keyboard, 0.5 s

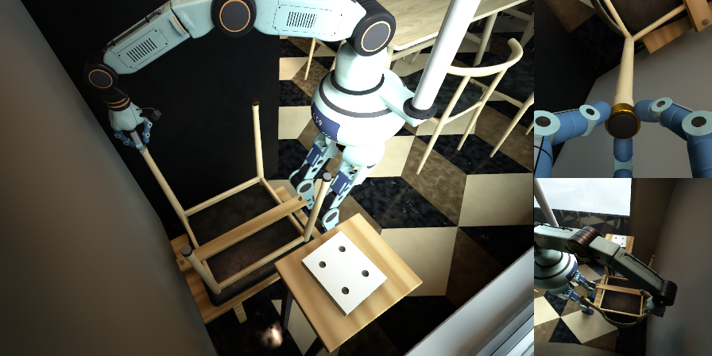R -411 634 630, 0 100 -1, -52 -1 -85, 26, tips 0 -21 146, 18 9 146, -18 11 146. Base. Camera 740, -2 79 61, 100 2 0

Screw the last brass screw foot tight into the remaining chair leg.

> e60 x15 thumb 0 1 -1
